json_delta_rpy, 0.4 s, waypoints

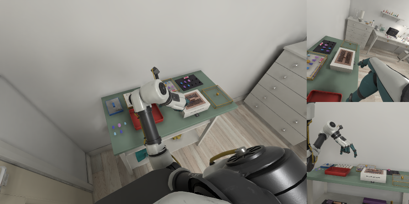R 390 -311 183, 30 -10 -95, -32 -95 0, 96, tips 15 -12 123, 23 106 124, 6 106 125, -10 40 69, -22 38 67. Base. Camera 67 -38 691, 57 -30 -77, -45 -89 0

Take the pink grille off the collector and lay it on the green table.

{"arm": {"position": {"x": 6.2, "y": -5.4, "z": -2.0}, "rotation": {"roll": 0.5, "pitch": 0.9, "yaw": 3.0}, "grip": 0.84, "thumb": {"thumb_x": 0.0, "thumb_y": 11.9, "thumb_z": 1.0}, "index": {"index_x": 1.0, "index_y": -15.0, "index_z": 1.0}, "middle": {"middle_x": 0.0, "middle_y": -12.0, "middle_z": 0.0}, "ring": {"ring_x": -0.7, "ring_y": 1.0, "ring_z": -2.7}, "little": {"little_x": 0.0, "little_y": 0.6, "little_z": -6.2}}, "base": {"forward": -0.1, "left": -0.1, "turn_left": 0.0}}
